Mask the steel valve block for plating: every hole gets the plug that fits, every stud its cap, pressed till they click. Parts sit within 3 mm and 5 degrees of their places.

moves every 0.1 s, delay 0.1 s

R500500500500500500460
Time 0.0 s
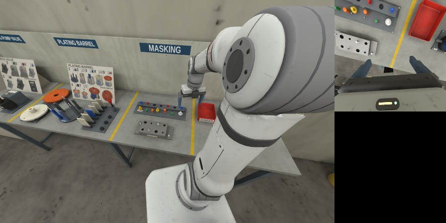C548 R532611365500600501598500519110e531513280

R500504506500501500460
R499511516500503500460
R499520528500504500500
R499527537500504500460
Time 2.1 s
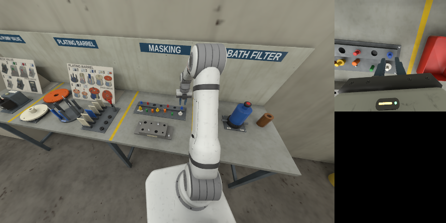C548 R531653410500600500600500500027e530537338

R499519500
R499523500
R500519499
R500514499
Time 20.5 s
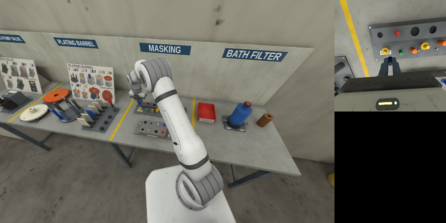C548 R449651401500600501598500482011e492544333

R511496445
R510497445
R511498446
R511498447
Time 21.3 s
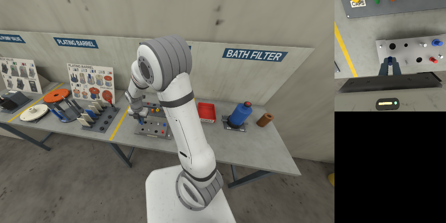C548 R457650360500600501598500482011e499525309

R503503487
hold
hold
hold
R500506500
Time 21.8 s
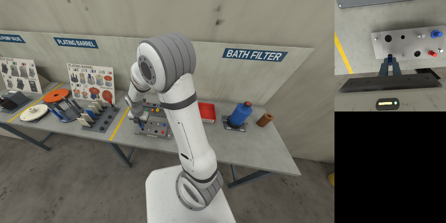C548 R458651356500600500598500482011e500524308

R499512500
R499514500
R500512500
R500511499
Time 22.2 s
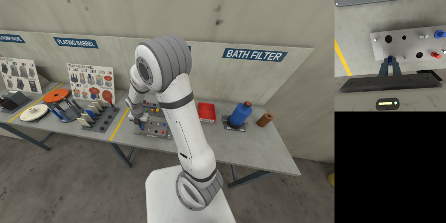C548 R458655356500600500598500482011e497526310

R500512500
R500517500
R500519500
R500518500
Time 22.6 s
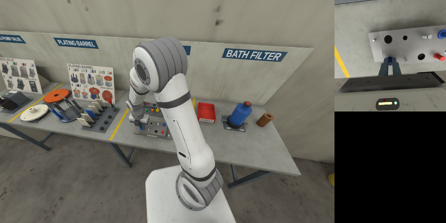C548 R457659357500600500598500482012e495528313

R500514500
hold
hold
R500506500
R500499500
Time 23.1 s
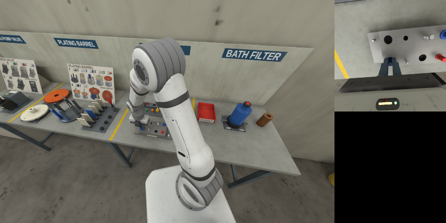C548 R458659357500600500598500482011e495528312

R500497500
hold
hold
R500497500500500500515
hold
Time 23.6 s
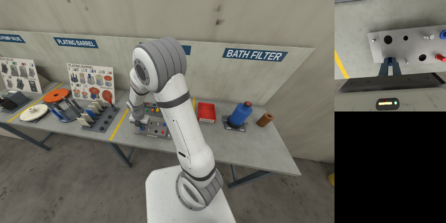C548 R458659356500600500598500482011e496528312

hold
hold
R500499500
R500487500
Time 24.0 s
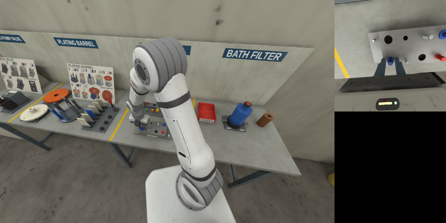C548 R458658356500600500598500482026e496527311

R499473503
R497463515
R493463529
R489475544
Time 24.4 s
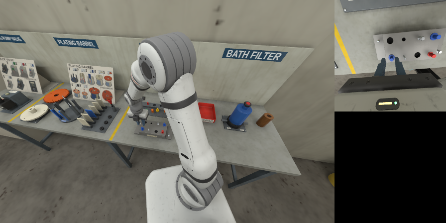C548 R456645362500600500598500482026e500524308

R487490551
R486503555
R486510555
R487515554
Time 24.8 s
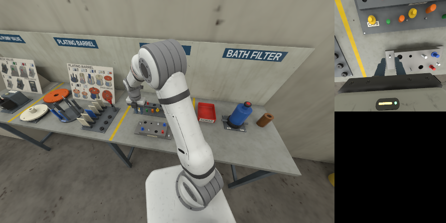C548 R451644384500600500598500482026e495533321

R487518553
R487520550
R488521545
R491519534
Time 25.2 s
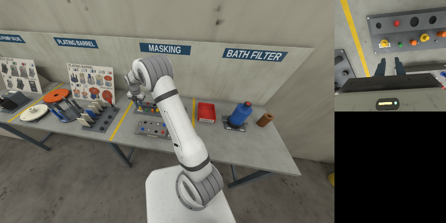C548 R446652404500600500598500482026e489548336

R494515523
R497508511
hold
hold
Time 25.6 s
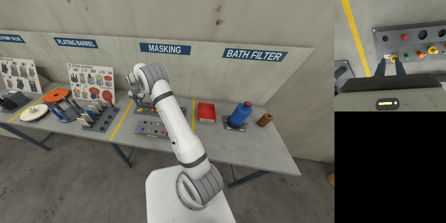C548 R444656411500600500598500482026e487554341

hold
R507503488
R514507477
R513510480
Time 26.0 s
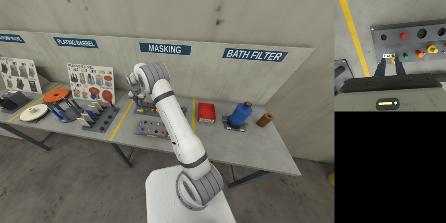C548 R447657406500600500598500482026e489550338

R505512492
R500515499
R500513500
R500510499
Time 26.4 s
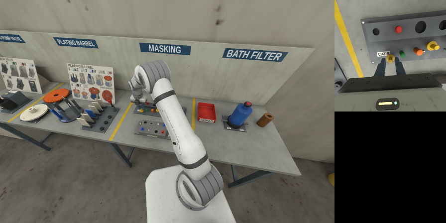C548 R448663404500600500598500482026e488551339

R500507500
R500504500
R500501500
hold
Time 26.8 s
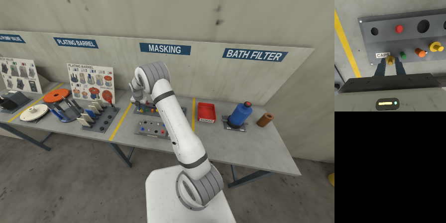C548 R448665404500600500598500482026e488552340

R500500500500500500474
hold
hold
hold
hold
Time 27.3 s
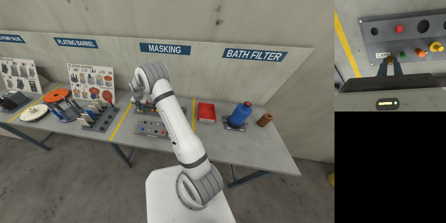C548 R448665404500600500598500482012e488552339

hold
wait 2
R500487499
R501475496
R507471481
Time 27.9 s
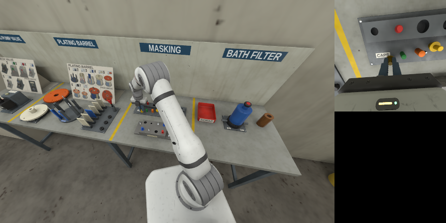C548 R448662404500600500598500482011e489549337

R514478463
R518483453
R518487451
R518491453
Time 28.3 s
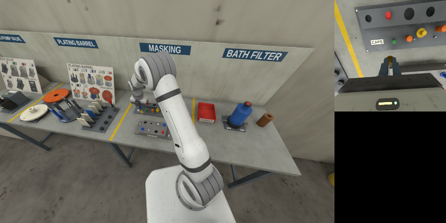C548 R454653389500600501598501482011e495536326

R516494456
R513497465
R509501475
R505502488
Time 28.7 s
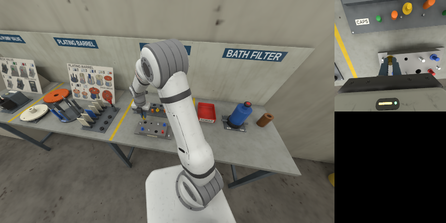C548 R460651373500600501598500482011e499529316

hold
hold
hold
hold
R500506500
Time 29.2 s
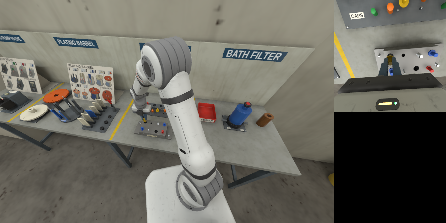C548 R461651371500600500598500482011e499528316

R500511499
R500513499
R501511500
R501511500
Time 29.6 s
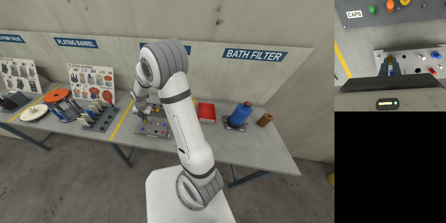C548 R461656371500600500598500482011e498530318

R500513500
R500518500
R500520500
R500520501
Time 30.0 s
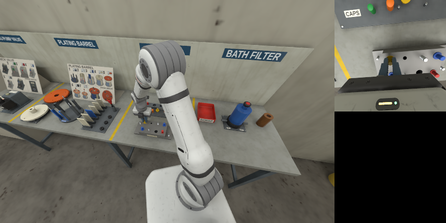C548 R460659372500600501598501482012e496532320

hold
R500514500
hold
R500513500
R500506500
R500499500
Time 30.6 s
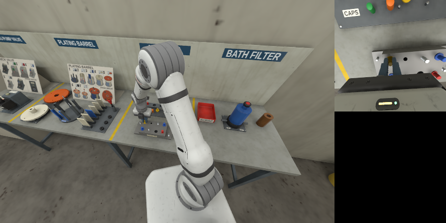C548 R460659372500600501598501482011e496532320

R500497500
hold
hold
R500497500500500500515
hold
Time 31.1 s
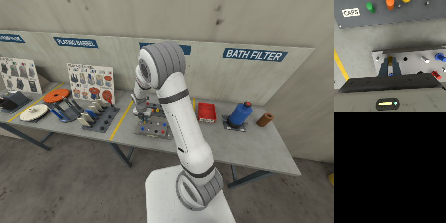C548 R461659371500600500598500482011e497531319

hold
hold
R500499500
R500488500
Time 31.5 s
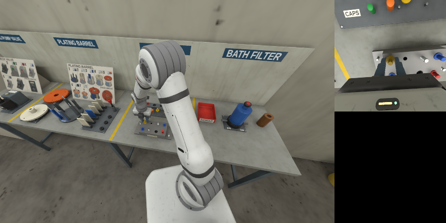C548 R461658371500600500598500482026e497531319

R500474503
R500464513
R499463526
R499474540
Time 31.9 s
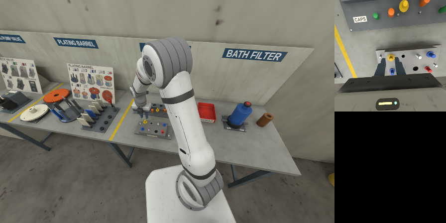C548 R460645376500600501598501482026e501528316

R498488549
R498501553
R497508554
R498513553500500500500
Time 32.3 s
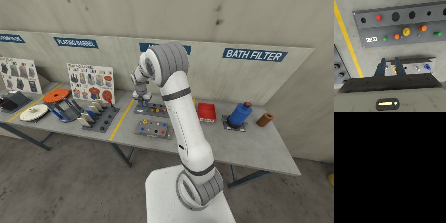C548 R460643397500600500598500482026e499536328

R498517551
R498520548
R498520543
R499518533
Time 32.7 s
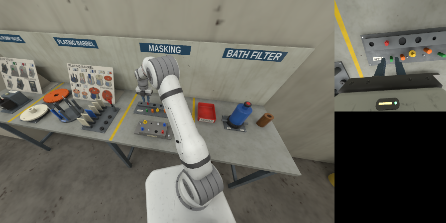C548 R459651417500600499598500482026e495551342

R499515522
R500508511
hold
hold
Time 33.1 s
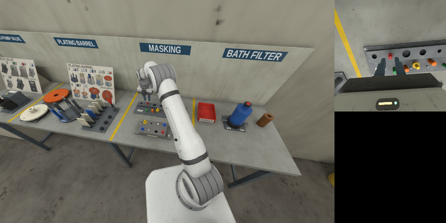C548 R459655423500600500598500482026e495557347

hold
hold
hold
R500508499
R500516500
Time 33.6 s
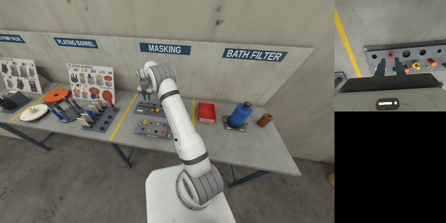C548 R459656423500600500598500482026e494557347

R500520500
R500517500
R500512499
R500508500
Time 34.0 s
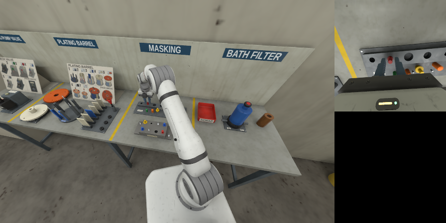C548 R459663423500600500598500482026e494560349

hold
hold
R500499500500500500474
hold
